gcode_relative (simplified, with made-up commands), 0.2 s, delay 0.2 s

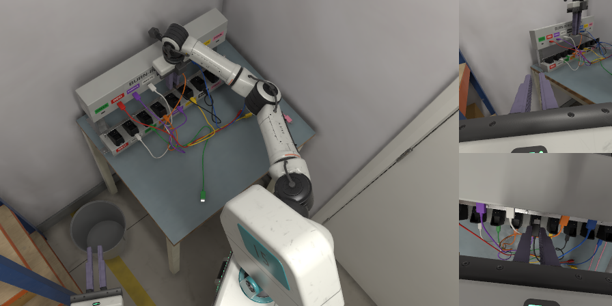R 519 -551 961, 6 -3 -100, -49 -87 0, 16. L 496 43 966, 51 -84 -17, -86 -51 -3, 16. Base. Camera 185 185 2254, 5 -40 -91, -93 -35 10

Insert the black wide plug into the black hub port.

T1 G91 G1 X0.7 Y0.0 Z-0.3 A0.0 B0.0 C0.0 S0.0
